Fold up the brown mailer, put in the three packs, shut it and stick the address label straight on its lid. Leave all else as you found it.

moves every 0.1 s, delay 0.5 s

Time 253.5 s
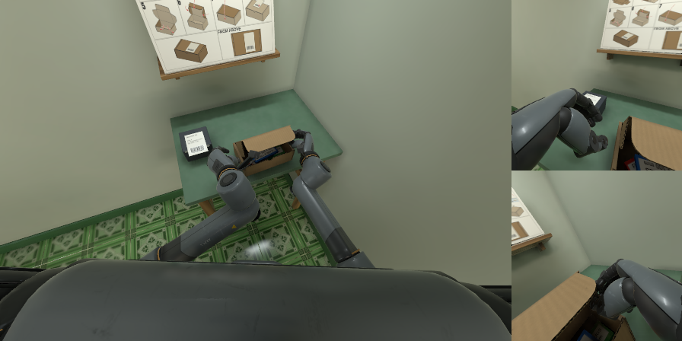C558 R533634372438545564567490573000t517541623i525560623m506555625r486543556e570621238 L477624341524577558585513448026t517474624i525431625m506432624r487460567e423618245 E502558

R500502500500500500500 L505487521494517506500
L506488523495516506500
L508493526495516506500
L511499528496516506500e499486531
R501502500 L515505532497515506500e502485531
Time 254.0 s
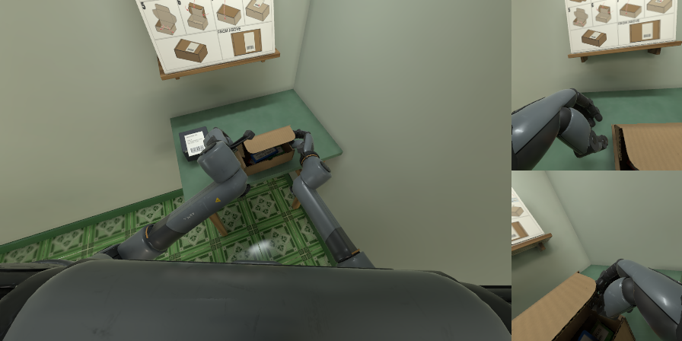C558 R533634372438545564567490573000t517541623i525560623m506555625r486543556e570621238 L478617349529588538564512424026t517474624i525432625m506432624r487460567e418615257 E502558

L517510535498514506500e507486530
L518513532498513506500e509487525
L517514524499512505500e507490519
L513514510500511503500
L509514497500510501500
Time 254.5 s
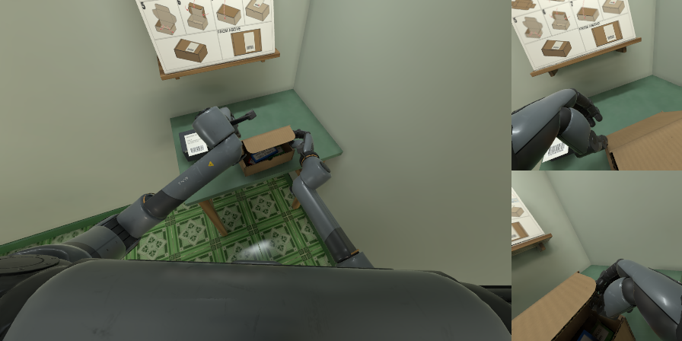C558 R533634372438545564568489573000t517541623i525560623m506555625r486543556e570621237 L484616365527594520534510407026t517474624i525432625m506432624r487460567e418608274 E502558

L504509494500506500500
L501503497
hold
hold
hold
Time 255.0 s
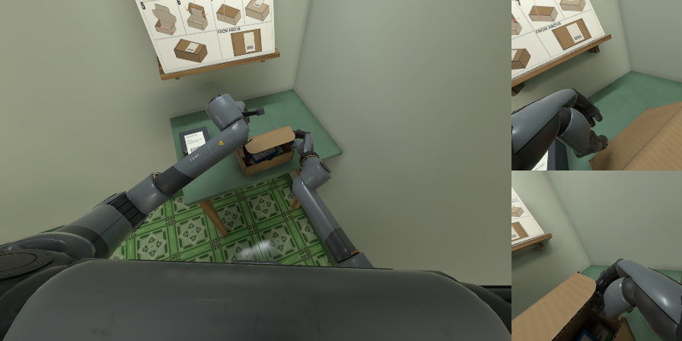C558 R533634372438545564568489573000t517540623i525559623m506555625r486543556e569621237 L491623372524596513514510402026t517474624i525432625m506432624r487460567e420604281 E502558

hold
Rt499505498i500499499m500494497 L502501498499499500500
Rt500499500i500499500m500499500 L504503496498498500500
Ri500501500m500501500 L505503495498497500500
Rt500499500i500502500m500502500 L505503495498497500500
Rt500498500i500503500m500503500
R501500498t500497500i500503500m500503500 Lt500501500
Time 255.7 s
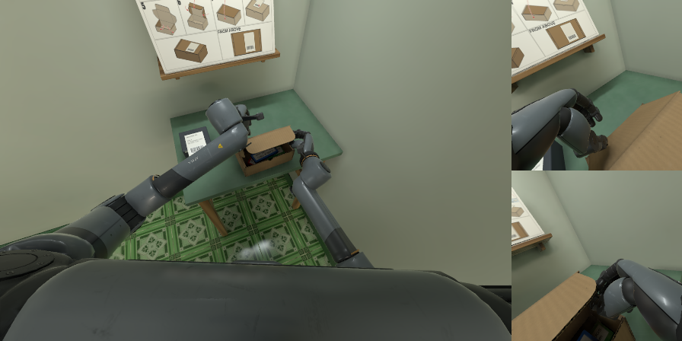C558 R533634372438545564568489573001t517540623i525559623m506555625r486543556e570621237 L492624371524596512513509401026t517474624i525432625m506432624r487460567e420604281 E502558

R507497493t500490501i501509501m500511500r500498504 Lt500502500
R514495487t500484500i501515501m500515499r500497506
R523494484i501511501m500512500r500498507
R529494484t500492500i500505500m500506500r500499506 L501501499t499503501
R528493486499499497500i500499500r500500504e535488488 L503504496500503500500
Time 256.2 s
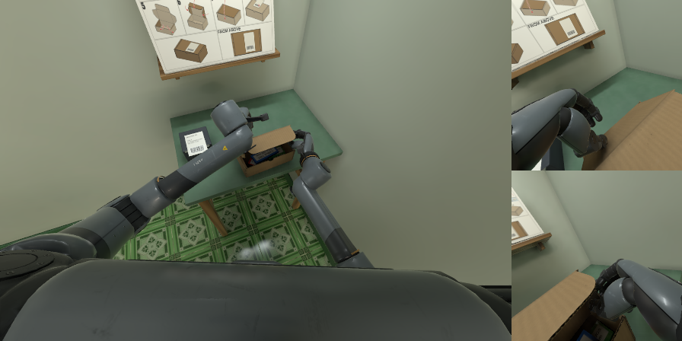C558 R533635371438545564567490573007t517537623i525563623m506558625r486543556e570621237 L493624370524596511517507402025t517473623i525432625m506432624r487460567e422605281 E502558

R523492488497497494500i500497500e542483495 L504507493500506500500
R515491491495495490500t500499500r500500501e545478504 L504509492500508500500
R507490494494494487500r500500501e545475512 L505510492500508500500
R502489495493493486500 L505510493500509499500
R501489495493492485500 L504509494500509500500
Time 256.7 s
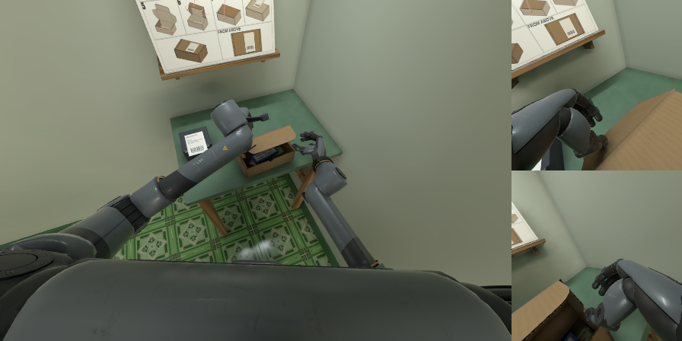C558 R547631363438548563566489574036t517521623i526575624m506573625r487540566e582617229 L494626368524596510514507401026t517475624i525432625m506432624r487460567e422605280 E502558

R501488495493492485500 L502505496500505500500
R501488494493492485500 L501501500500503500500
R500488494494492485500 L499492508500508500500t501501500
R498489494495492485500 L496483516500514500500t501500500
R495488494496492485500 L493480521500517500500t500499500
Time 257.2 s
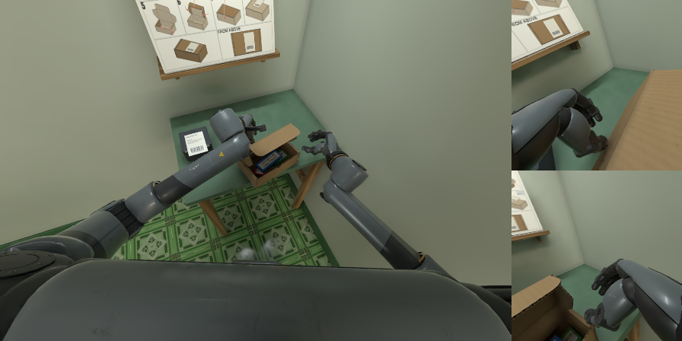C558 R550627359445566550555483582036t517520623i526573624m506573625r487540567e604604235 L496630365525596506499507400027t516475624i525432625m506432624r487460567e418605278 E502558

R491487493498492485500e511480517 L492483525500517499500
R487486491500492485500e507485515 L492492527498515496500
R484485491502491485500e503490513 L491503529497513493500
R482485491504491485500e501493513 L491515530495512489500
R481485490505491486500 L491523530493511486500
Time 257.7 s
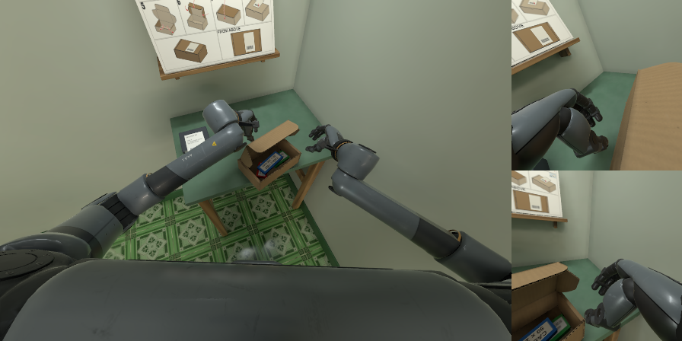C558 R549621356460584536537479590036t517520623i526573624m506573625r487540567e616590245 L495625370526597501480507402027t517476624i525432625m506432624r487460567e415600283 E502558

R481486490504490486500 L492526530493510485500
R481486491504490486500 L493524528494509487500
R481486490504491486500 L496516517496506491500
R482486490504491487500
R488490493503494491500 L500501500
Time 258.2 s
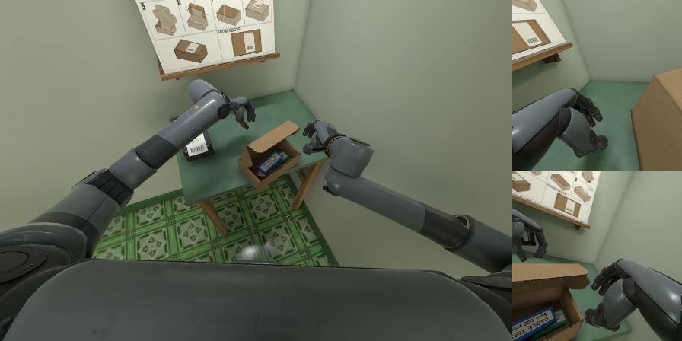C558 R542614350480591536514466593036t517520623i526573624m506573625r487540567e618584252 L491629385539591486457505410026t517475624i525432625m506432624r487460567e416591293 E502558

hold
R499500499
hold
hold
hold
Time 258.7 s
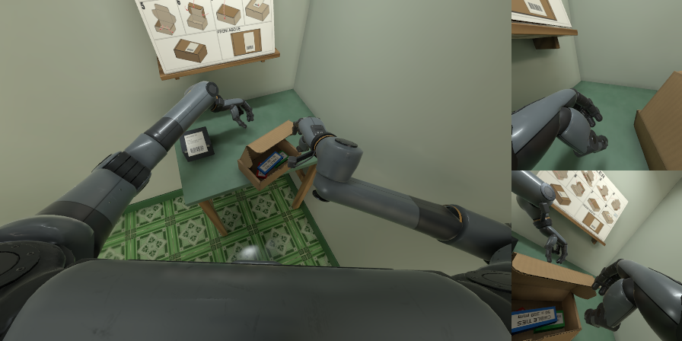C558 R533607346496591541491459591036t517520623i526573624m506573625r487540567e616583259 L489635393550583477450506414026t516475624i525432625m506432624r487460567e425588299 E502558

R505511484500499500500t500501500m500499500 L484491491503493504500t500504500i500496500m500495500
R509523471499497500500t500505499i500498500m500497499r500500499e513492471 L470482483505487508500t500505500
R503523472498492500500t500502500m500498500r500500501e513488475 L466479476506485508500
R495519482497487499500t500503500m500498500r500500499e509487487 L470480475506485507500i500498500
R491519490496484498500t501508499i500496499m500496499r500500498e507487496 L475485474504484506500i500499500
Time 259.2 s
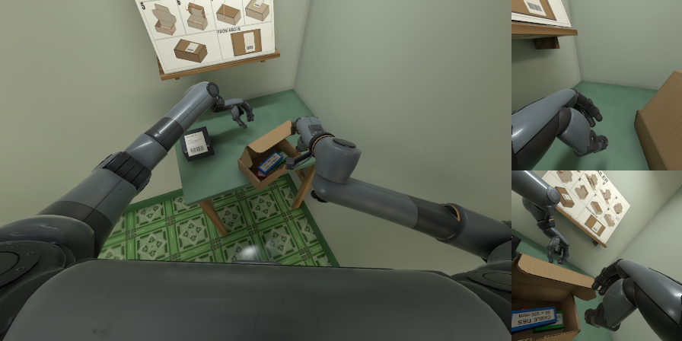C558 R533607345496591541491459591036t517520623i526573624m506573625r487540567e616584259 L489635393550584477450506414026t516475624i525432625m506432624r487460567e425588299 E502558

R489519494495482498500t500499500i500500501m500501500r500500501 L480488472503484504500
R489518494495482499500i500501501r500500501 L486491468502483502500
R488516493495482499500 L490492463501482501500
R488517495495484499500t500498501 L492492461501482500500
R487518499495486498500 L494494461501482500500
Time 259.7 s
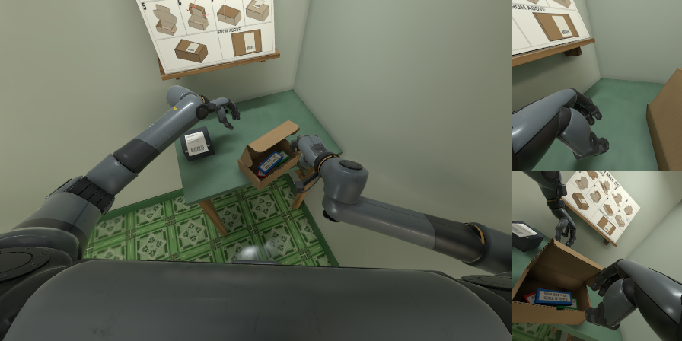C558 R533619335491593536474463589027t517526623i526570624m506569624r487540566e622578250 L474626382541591498474509404036t516480624i526427625m506427624r487460567e403592282 E502558

R485521507494490497500 L494495462501481500500
R484524513493495496500 L495495466500483500500
R487525514494498496500 L496497479500489500500
R489524512495499496500
R493524509495500496500
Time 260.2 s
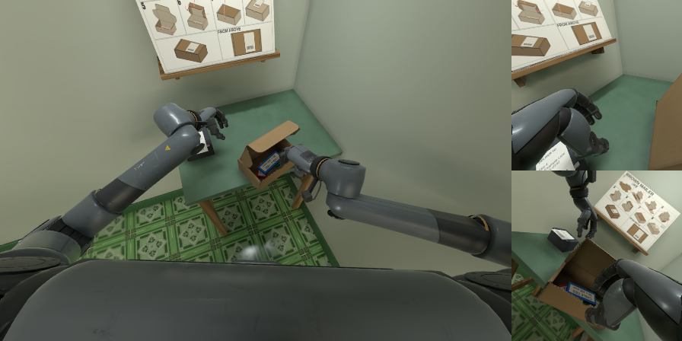C558 R526629332485596523446473580032t517522624i526571625m506571624r487540567e622574255 L468621363537592514506512401036t516480624i526427625m506427624r487460567e398601262 E502558

R496522506496500497500e490507512
R498513502e495503506
R499503500 L500500499
hold
hold
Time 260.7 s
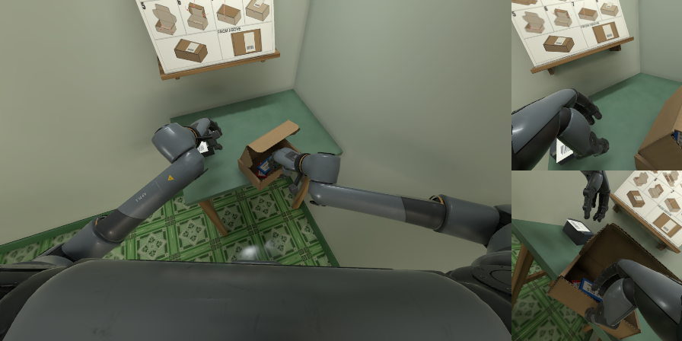C558 R520642338492599512440486579032t517522624i526571625m506571624r487540567e614580268 L467620353534592521523513404036t516480624i526427625m506427624r487460567e400605253 E502558

Rt500504499i500495499m500498500
Rt500506499i499493499m500495500
Rt500505500
R500500500t500503500i500496500m500495500
Rt500503500i500497500m500495500
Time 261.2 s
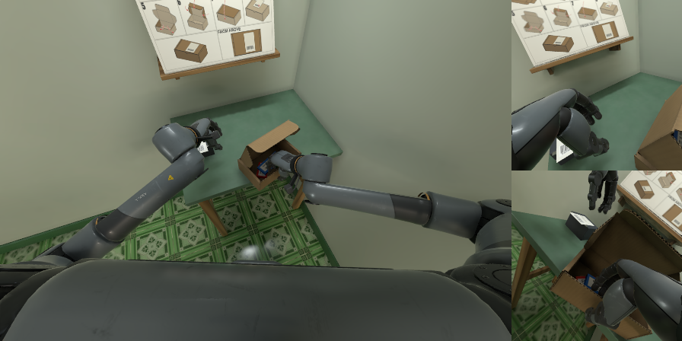C558 R519645338493599510440487579032t517523624i526571625m506571624r487540567e613581269 L467620353534592521523513404036t516480624i526427625m506427624r487460567e400605253 E502558

Rt500503500i500496500m500495500
Rt500503500i500496500m500495500
Rt500504500i500496500m500495500
Rt500504500i500496500m500495500
Rt500504500i500496500m500495500
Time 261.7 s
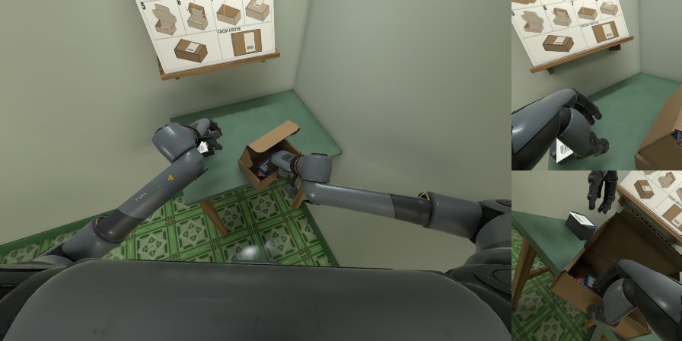C558 R519646338493599510440487579018t517529623i525563624m506564624r487540567e613581269 L467620353534592520523513403036t516480624i526427625m506427624r487460567e400605253 E502558

Rt500504500i500496500m500495500
Rt500504500i500496500m500495500
Rt500504500i500496500m500499500
Rt499500500i500499500m500499499
Rt501509497i500496498m500495497r500500499
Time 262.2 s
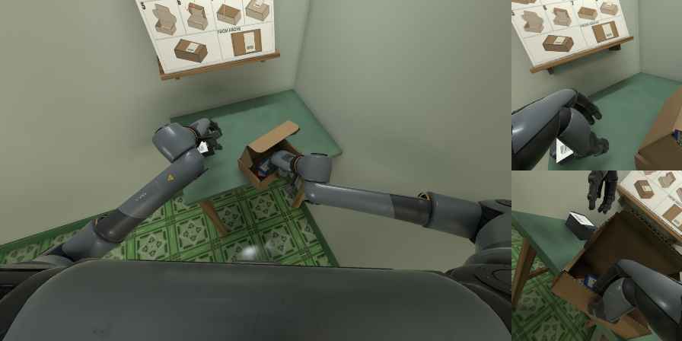C558 R519646338493599510440487579006t517534623i524557624m506557625r487540567e613581269 L467620353534592520523513403036t516480624i526427625m506427624r487460567e400605253 E502558

Rt502518493i499492496m500490495r500500497
Rt503524489i499489494m500487493
Ri499489495r500500497
Rr500500497
Rr500500497
Rr500500497
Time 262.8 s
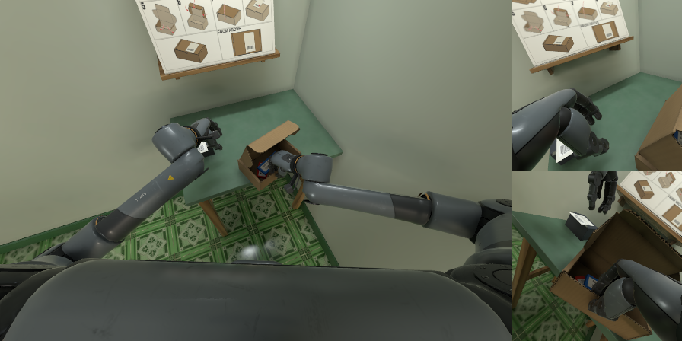C558 R519646338493599510440488579000t517538623i524553624m506554624r487540566e613581269 L467620353534592520523513403036t516480624i526427625m506427624r487460567e400605253 E502558

R500500501500501500500
R497500505500504500500r500501497
R494500510500507500500
R492499513500509500500
R492499513500509500500i499488495r500501499
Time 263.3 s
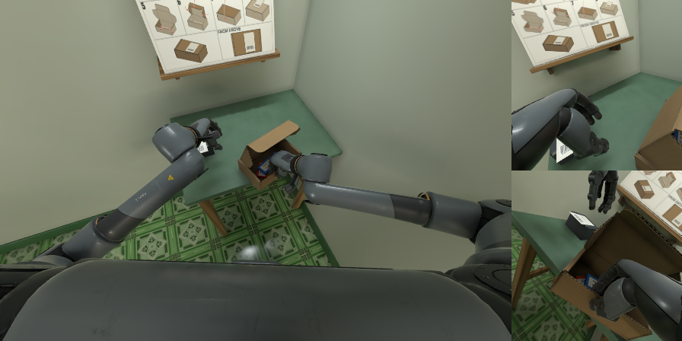C558 R519646338493599510440488579000t516539622i524553624m506553624r487540561e613581269 L467620353534592520523513403036t516480624i526427625m506427624r487460567e400605253 E502558

R492500513500508500500
R492500513500508500500
R492499512500509500500
R492500512500509500500
R492500513500509500500
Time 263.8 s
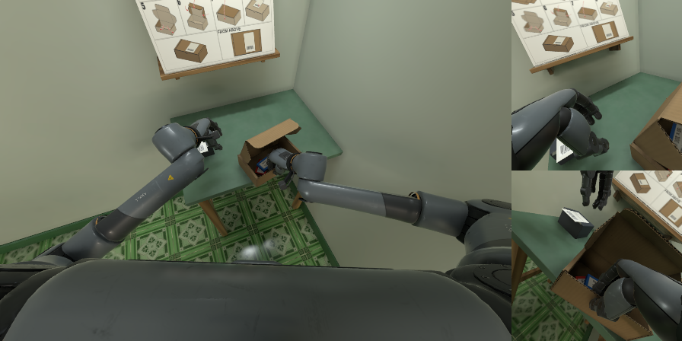C558 R517646343494599511449488585000t516539622i524553624m506553624r487541558e608586272 L467620353534592520523513404036t516480624i526427625m506427624r487460567e400605253 E502558

R492499512501508500500
R495499507501505500500
hold
hold
R500500500t504523490m500488494r500501499
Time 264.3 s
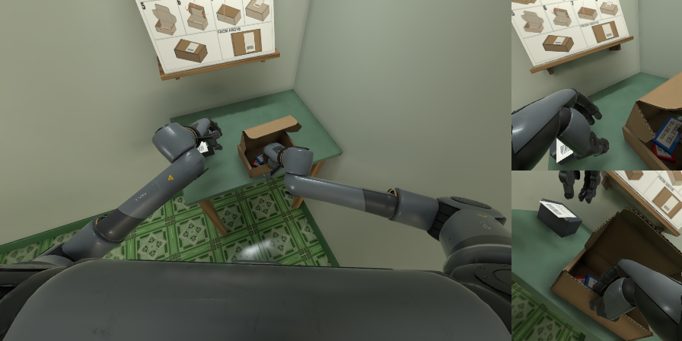C558 R512646350495599511465488593000t516539622i524552624m506553624r487542557e600592276 L467620353534592520523513404036t516480624i526427625m506427624r487460567e400605253 E502558

Rt503517494i499491497m500491496
Rt501506498i500497499m500497499r500499500
Rt500499500i500501500m500501500r500499501
hold
Rt500499500i500502500m500502500
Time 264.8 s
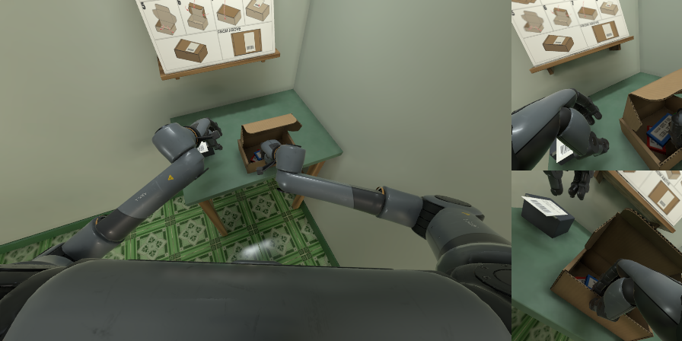C558 R511645352496599512469487594000t516539622i524552624m506553624r487542557e598594277 L467620353534592520523513403036t516480624i526427625m506427624r487460567e400605253 E502558

Rt500498500i500502500m500502500
Rt500495500i501507500m500508500r500500501
Rt500488500i501513500m500513500r500499505
Rt500485500i501516500m500516500r500498506
Rt500490500m500511500r500499506
Rr500500504
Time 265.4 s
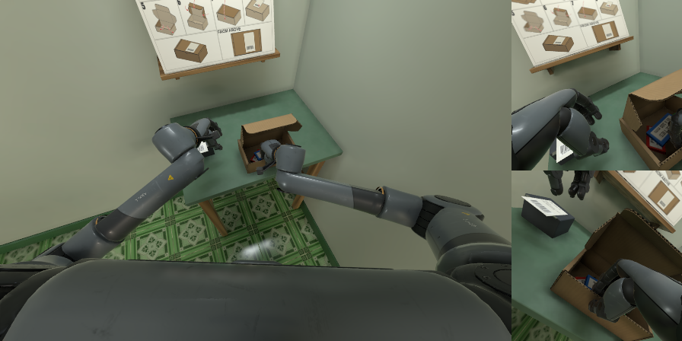C558 R511646352496599512469487594002t516536623i524555624m506555625r487542557e598594277 L467620353534592520523513403036t516480624i526427625m506427624r487460567e400605253 E502558

Rr500500503
hold
hold
hold
hold
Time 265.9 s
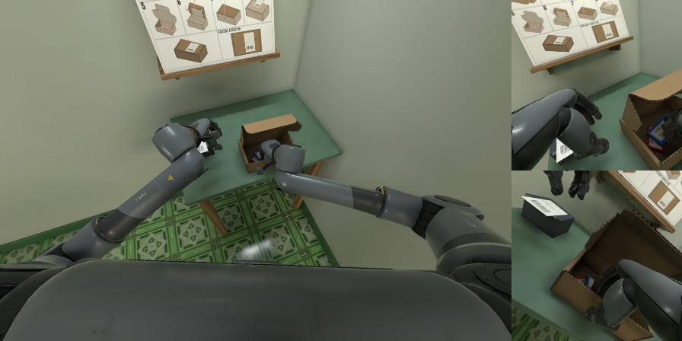C558 R511646352496599512469487594034t516521623i526572624m506572625r487540564e598594277 L467620353534592520523513403036t516480624i526427625m506427624r487460567e400605253 E502558

R500498499
R501487499e505492504
R504475498500501501500 L501500499500499499500
R512475496501505504500 L505499493501493497500
R521481494503508507500 L510499486503486495500
R528487492504511509500 L513498483504483494500
R532490491505513511500 L514499483503482493500
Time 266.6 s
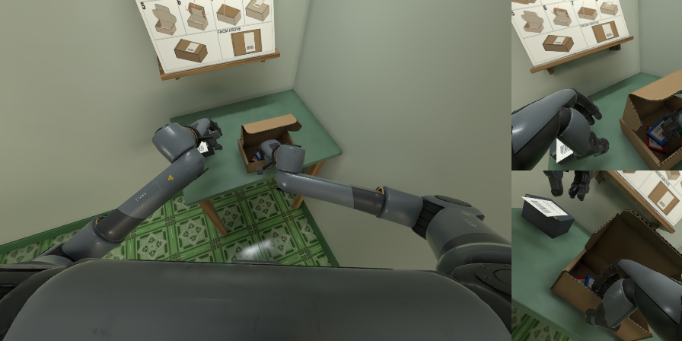C558 R511643352496599512469487594035t516521623i526573624m506573625r487540566e599592277 L467620353534592520523513403036t516480624i526427625m506427624r487460567e400605253 E502558

R531492494504514512500 L513500484503482493500
R529492497504513512500e516498469 L512500485503483494500e523513489
R526491502503513513500e512497474 L512500486503483494500e523511491
R523491507503512514500 L512500488504483493500e525510491
R520491512502511514500 L510500492505483493500e524509492
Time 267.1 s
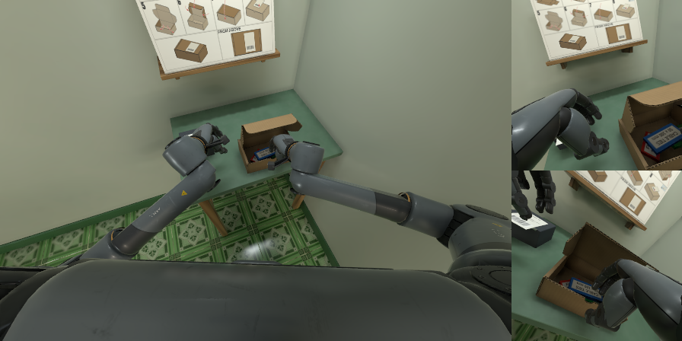C558 R522633349485597519487479597035t516521623i526573624m506573625r487540566e608591266 L471619347536587533546514412036t516480624i526427625m506427624r487460567e409612246 E502558

R518490515501511515500 L508499496505484493500
R516490517501511516500 L507499500506485492500
R514490518501510516500 L505500504507485492500
R514490518501510516500 L504499506508485492500
R515490518501510516500 L504498508508485493500e518503506
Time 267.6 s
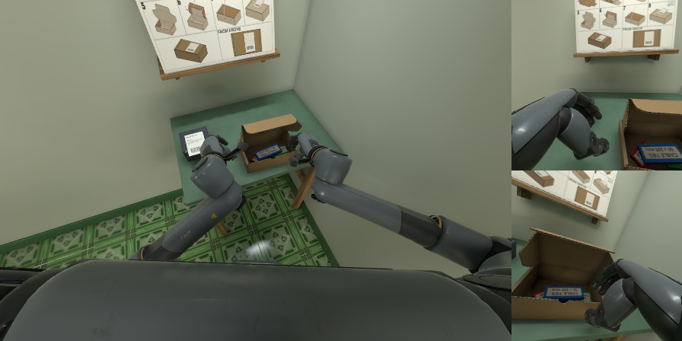C558 R535628351467589530515474595035t516521623i526573624m506573625r487540566e614590253 L478619341532580551574512433036t516480624i526427625m506427624r487460567e422619241 E502558

R514490518501510515500 L505499509508485493500e513501514
R514490518501510515500 L506501510507485493500e510500521
R514490518501510516500 L511506514505487495500e509498530
R512492518501510515500 L514510518502490498500e513497531
R504498517501510512500 L510507513501494499500
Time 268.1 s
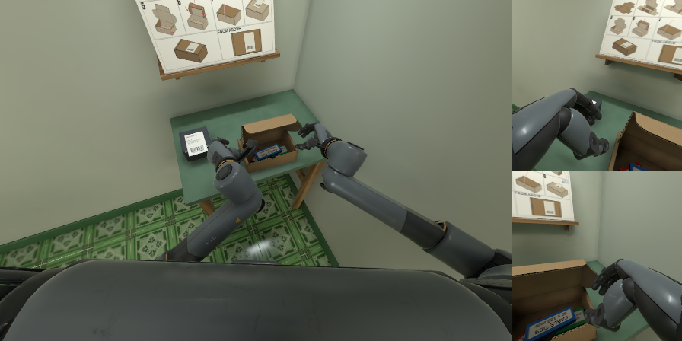C558 R542622361447576539540482590036t516521623i526573624m506573625r487540566e612594248 L480617343526567569591508459036t516480624i526427625m506427624r487460567e434621241 E502558

R496504515501509508500 L504503504
R494503508
hold
hold
hold
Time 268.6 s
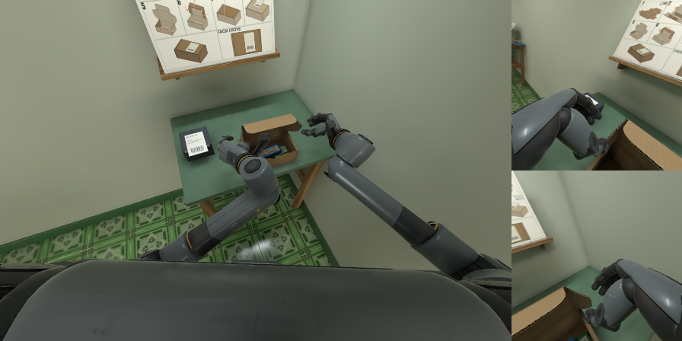C558 R548617371437559550559495580036t516521623i526573624m506573625r487540566e605601248 L485620351514559579598504480036t516480624i526427625m506427624r487460567e439620253 E502558

hold
hold
R493505506 L501506508
R487511512e489506514 L503512516
R485515516 L504514519
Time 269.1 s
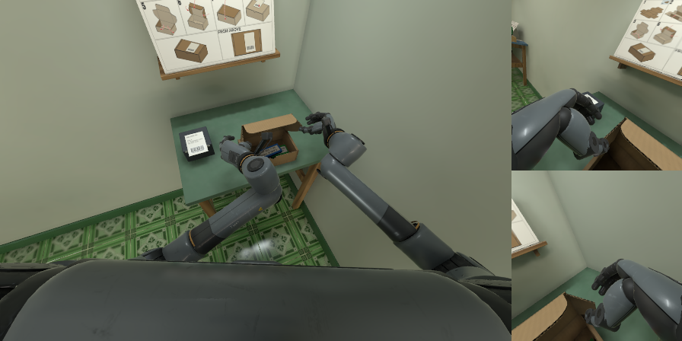C558 R546618374437557553563496578036t516521623i526573624m506573625r487540566e602604249 L485620351514559579598504480036t516480624i526427625m506427624r487460567e440620253 E502558

R486514515 L503513518500499500500
R491507508 L502508511
hold
hold
R500500499
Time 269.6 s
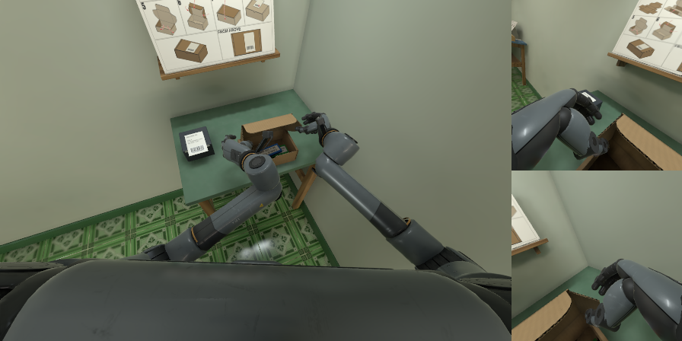C558 R542622378437557553563496578036t516521623i526573624m506573625r487540566e598606254 L486624356514559579598504480036t516480624i526427625m506427624r487460567e441620256 E502558

Rt500502500i500498500m500497500 Lt500496500i500503500m500502500
Rt500504500i500496500m500495500 Lt500493500i499506500m500505500
Rm500495500
Rt500503500i500496500m500495500 Lt500494500i499506500m500505500
Rt500503500i500496500m500495500 Lt500495500i499506500m500505500
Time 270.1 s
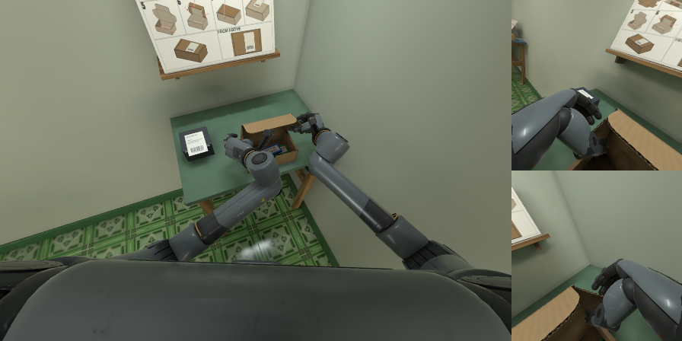C558 R540624380437557554563496578036t516521623i526573624m506573625r487540566e595608256 L487626359514559579598504480036t516480624i526427625m506427624r487460567e443620258 E502558

Ri500496500m500495500 Lt500495500i499506500m500505500
Rt500503500i500496500m500495500 Lt500495500i499506500m500505500
Rt500503500i500496500m500495500 Lt500494500i499506500m500505500
Rt500503500i500496500m500495500 Lt500494499i499506499m500505500
Rt500503500i500496500m500495500 Lt500494499i499507499m500505500
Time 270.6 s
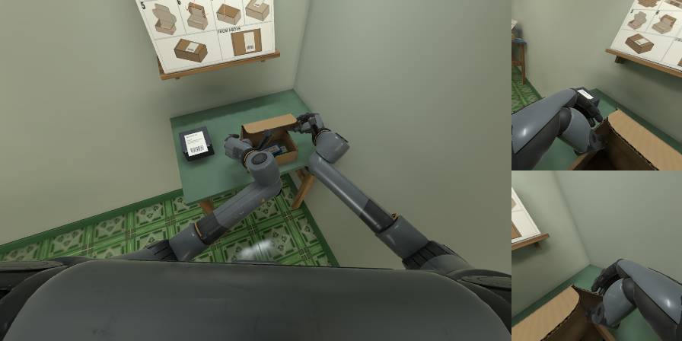C558 R540624380437557554563496578024t516525623i525567624m506566625r487540566e595608255 L487626359514559579598504480020t517471624i525435625m506434624r487460567e443620258 E502558

Rt500503500i500496500m500494499 Lt500495500i500502500m500505500
Rt500504500i500496500m500500499 Lt500501500m500505500
Rt500504500i500496500m500502500 Lm500505500
Rt500504500i500496500 Lt501495498i500505498m500501499
Rt500504500i500495500 Lt501487497i499507498m500502498r500500498
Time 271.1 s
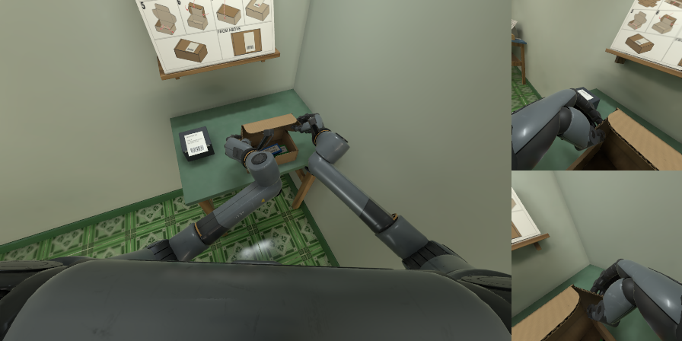C558 R540624380437557554563496578014t517529623i525561624m506558625r487540566e595608255 L487626359514559579598504480004t516463624i524443625m506442625r487460567e443620258 E502558

Rt500504500i500495500 Lt502482494i499509497m500504497r500500497
Rt500504500i500498500 Lt502483494i499510497m500505497r500500497
Rt500504500i500501500 Li499511496m500506497r500500497
Rt501504499i500496499m500497499 Lr500500497
Rt501508497i499492497m500494498r500500497 Lr500500497
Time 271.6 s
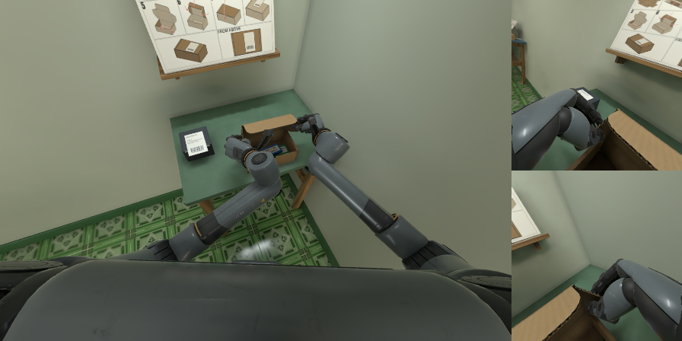C558 R540624380437557554563496578004t517536623i524554625m506558625r487540566e595608255 L487626359514559579598504480000t517462624i524444625m506447624r487460566e443620258 E502558

Rt502513495i499489496m500492497 Lr500500497
Rm500494497r500500497
Rt502514495r500500497 Lr500499497
Rr500500497
Rm500495498r500500497
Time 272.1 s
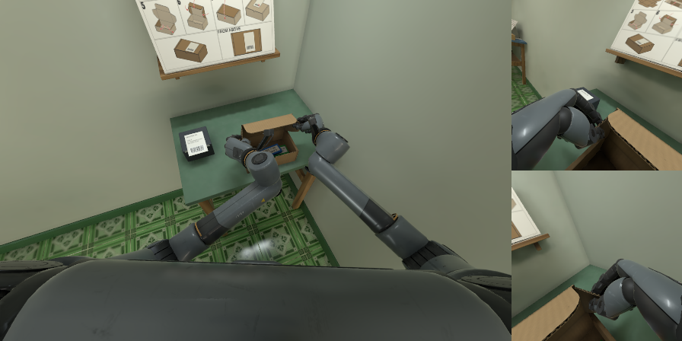C558 R540624380437557554563496578000t517538623i524553625m506557624r487540566e595608255 L487626359513559579598504481000t517461623i524444625m506447624r487460561e443620258 E502558

Rr500500497 Lm500505498r500499499
hold
hold
Ri499490496r500501498
hold
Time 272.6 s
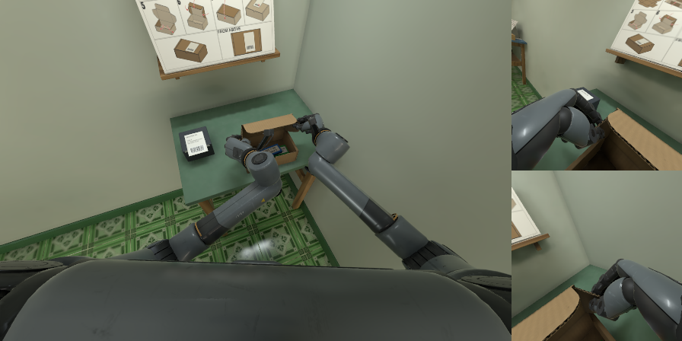C558 R540624380437557554563496578000t516539623i524552625m506555624r487540560e595608255 L487626359513559579598504481000t517461623i524444625m506447624r487459557e443620258 E502558

hold
Rr500502499
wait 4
R495499498499501500500 L502499502499501500500
R491499496498503500500 L503497504498501500500
R488498495499504500500 L504497504
R487499495500504500500 L506498504t501485494i499512495r500499500
R487500494i499489496m500498499 L507500502501500500500
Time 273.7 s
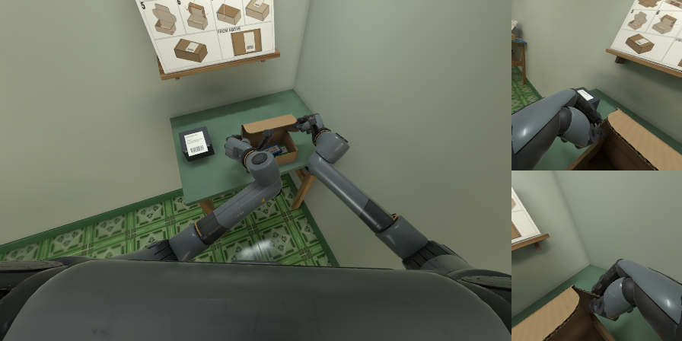C558 R540624380437557554563496578000t516539623i524552625m506555624r486543556e595608255 L487626359513559579598504481000t517461623i524444625m506447624r487458557e443620258 E502558

R487501494501500501500 L508501501
R489501495
L505500501501502499500t499485495
hold
Rt499512495i499484494m500498499
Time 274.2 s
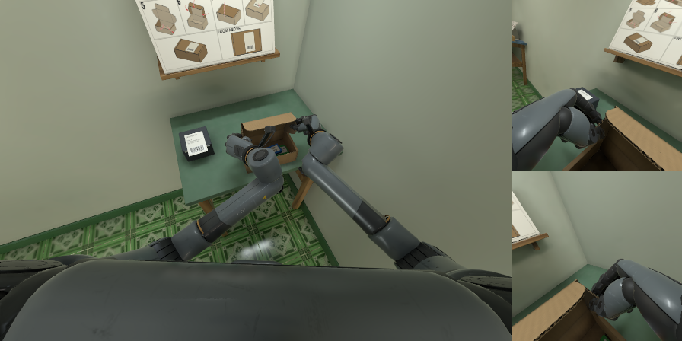C558 R537623378441558557568497573000t518539623i524555626m506553623r486543556e590611255 L488625360513561578598504481000t518461623i524442626m506447624r486457557e445619259 E502558

hold
Rt499511496 L505500502t498486495m500505498
R493500499t498509497i499484495m500499500 L506500502t498488496i499514496m500504498
R492500499500499501500t498508497 Lt497488496i499513496
R492500499i499484495 L507500502t497489496m500504498
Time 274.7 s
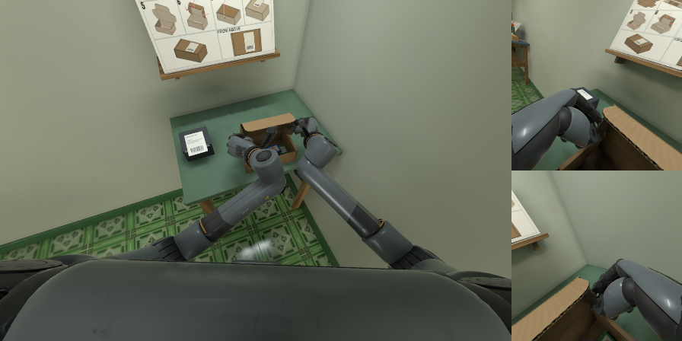C558 R535624377442557558569496572000t518540623i525559627m506555624r486543556e589612253 L488626360512560579598504483001t518461624i525441626m506446624r486457557e445619260 E502558

R492500499501499501500t498507497 L507500502501504500500t497490496m500504498
R493501498m500499500 L507500501
R493502497502499501500t498507498 L507501500501503500500
R493504495503499502500 L508503499503503500500m500503498
R494506494504498502500t498507498i499483495m500500499e498502490 L509505497504503500500t497490497
R495508493505497502500 L509507495505503501500
